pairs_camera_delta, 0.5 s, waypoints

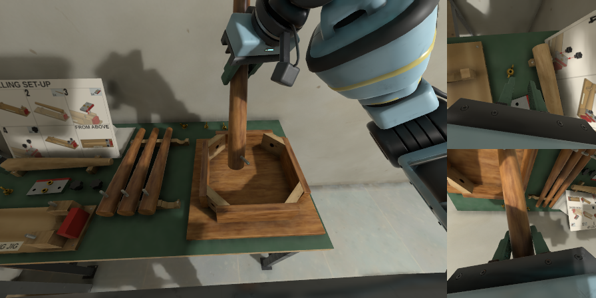R 26 -157 343, -34 18 92, -88 28 -38, 37. L -711 86 495, -44 37 82, 37 -76 54, 28. Base. Camera 518, 0 -66 -75

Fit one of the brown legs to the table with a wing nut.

R: position x=+0 y=+0 z=-1 rotation rx=-0.1 ry=+0.0 rz=+0.0 grip=-10 | L: position x=-26 y=+33 z=+11 rotation rx=-3.4 ry=+0.5 rz=+10.9 | base forward=+0 left=+0 turn_left=+0.0
